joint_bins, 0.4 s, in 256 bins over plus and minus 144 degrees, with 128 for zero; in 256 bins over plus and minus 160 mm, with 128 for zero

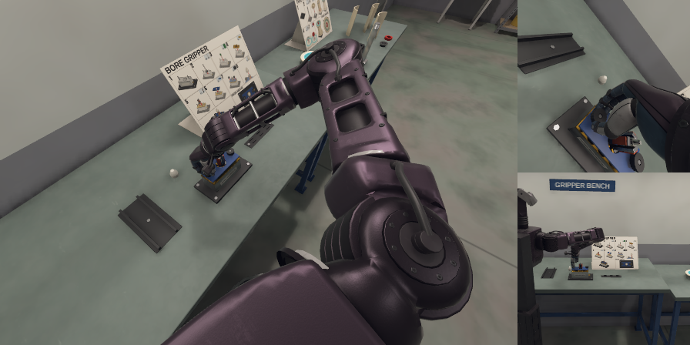R joints 95 45 -123 110 52 -39 57, 486 -122 99, -9 -5 -100, 87 49 -10, 18, tips 13 20 104, 21 51 105, 4 52 105, -8 34 53, -17 33 48. Torso joints 751. Base. Camera 108 -45 611, 45 -33 -83, -60 -80 0

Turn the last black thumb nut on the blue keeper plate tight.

125 127 132 130 123 118 143 11 128 127 129 128 128 128 128 128 128 128 128 126 128 128 126 128 128 128 128
